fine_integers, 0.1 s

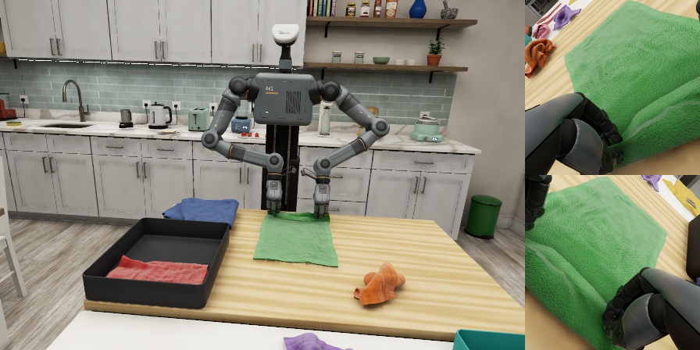R 337 -3 818, -26 -1 -97, 97 1 -26, 0, tips 17 45 121, 24 55 123, 6 57 124, -13 53 121. L 352 184 817, -23 2 -97, -97 -1 23, 2, tips 17 -40 122, 25 -58 124, 6 -59 124, -13 -54 121. Base. Camera 1736 33 1388, -96 -7 -28, -8 100 3
33669,-329,81778,-20759,-20976,2786,0,1750,4474,12076,2422,5471,12311,560,5659,12401,-1307,5255,12080,35204,18367,81748,21101,-21010,-2637,222,1731,-3995,12201,2454,-5842,12411,560,-5893,12434,-1321,-5424,12115,0,0,0

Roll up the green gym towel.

33228,-307,82254,-20759,-20977,2782,0,1869,5111,11861,2423,4989,12125,560,5315,12245,-1315,5246,12081,34981,18410,82151,21101,-21010,-2636,0,1834,-5105,11797,2356,-5069,12127,560,-5435,12241,-1335,-5473,12112,0,0,0
